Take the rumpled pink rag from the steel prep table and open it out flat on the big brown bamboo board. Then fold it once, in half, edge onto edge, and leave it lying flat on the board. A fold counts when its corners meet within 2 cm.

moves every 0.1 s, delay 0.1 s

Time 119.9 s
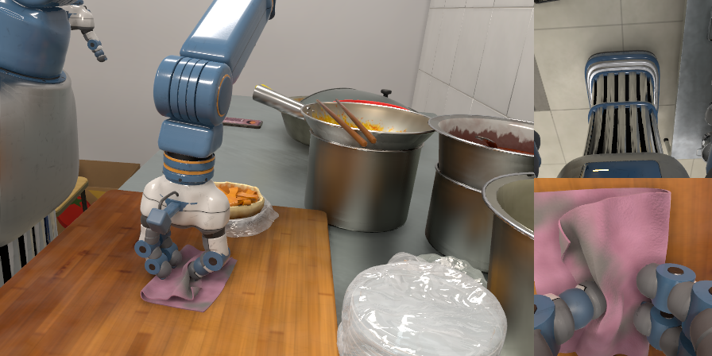C520 R477582383496600501404496527017t500478614i515518617m485518616e488490449 L374541567500600500600500493114t500572616i515429617m485429617e341436518

Rt500498501
R500501500499500498500
Rm500500501
hold
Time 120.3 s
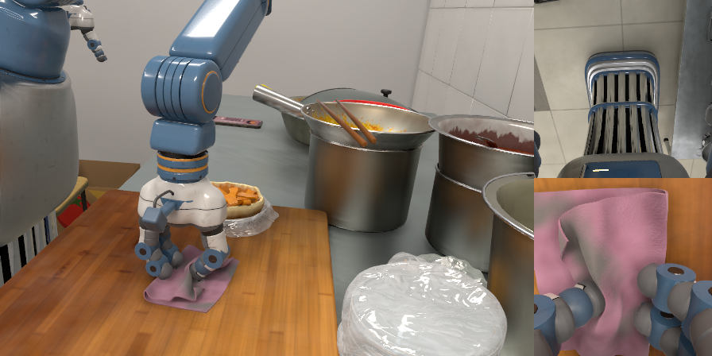C520 R477582383502600499404502527018t500477615i515518617m485518616e488488449 L374541567500600500600500493114t500572616i515429617m485429617e341436518

R501501500m500501501
R503501499500500499500t500496501i500505501m500505501
R505501499500500498500t500492501i500511501m500511501
R505501499t500489500i500514500m500514500
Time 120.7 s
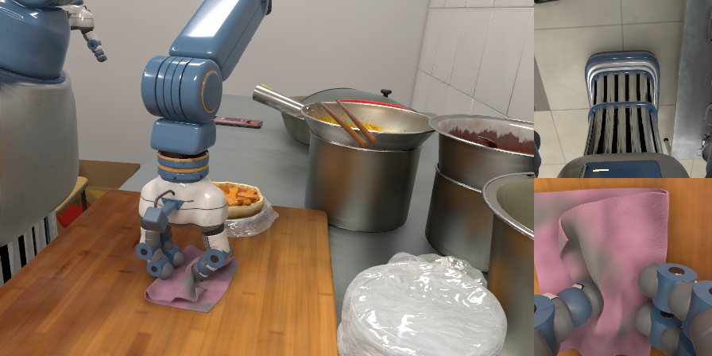C520 R478582383503600499404503527021t500475616i515520617m485520617e488488449 L374541567500600500600500493114t500572616i515429617m485429617e341436518

R504502499t500491500i500513500m500513500
R502502499i500512500m500512500
R501501500i500511500m500510500
R501501500i500509501m500509501
